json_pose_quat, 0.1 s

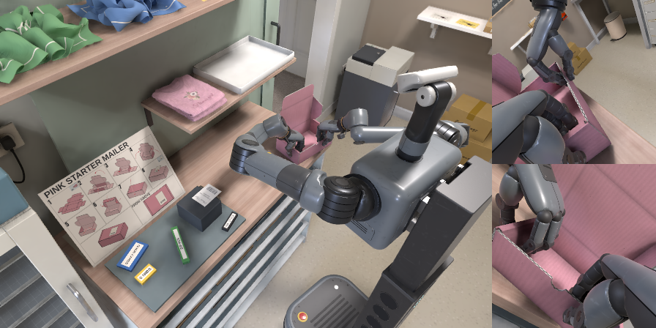R 489 -238 911, 8 1 -100, 99 10 8, 0, tips 17 39 123, 24 52 124, 6 52 124, -13 50 121. L 525 -100 900, 1 -1 -100, 0 100 -1, 17, tips 16 -31 122, 25 -64 123, 6 -65 123, -14 -64 121. Base. Camera -210 750 1933, 55 -44 -71, -62 -78 0
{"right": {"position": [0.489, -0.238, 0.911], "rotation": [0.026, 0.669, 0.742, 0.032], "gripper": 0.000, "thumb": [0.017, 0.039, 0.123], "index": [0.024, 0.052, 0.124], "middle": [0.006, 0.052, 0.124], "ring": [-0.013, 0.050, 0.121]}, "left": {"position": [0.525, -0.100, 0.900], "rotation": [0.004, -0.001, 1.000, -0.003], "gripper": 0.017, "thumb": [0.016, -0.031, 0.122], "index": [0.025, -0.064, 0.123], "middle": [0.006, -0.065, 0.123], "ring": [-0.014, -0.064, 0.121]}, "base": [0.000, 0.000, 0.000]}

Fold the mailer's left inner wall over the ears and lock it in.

{"right": {"position": [0.488, -0.236, 0.904], "rotation": [0.022, 0.669, 0.742, 0.031], "thumb": [0.021, 0.067, 0.110], "index": [0.022, 0.033, 0.114], "middle": [0.006, 0.047, 0.122], "ring": [-0.013, 0.046, 0.119]}, "left": {"position": [0.523, -0.099, 0.897], "rotation": [0.003, -0.002, 0.999, -0.033], "gripper": 0.002, "thumb": [0.020, -0.055, 0.113], "index": [0.024, -0.052, 0.119], "middle": [0.006, -0.057, 0.121], "ring": [-0.014, -0.060, 0.120]}}
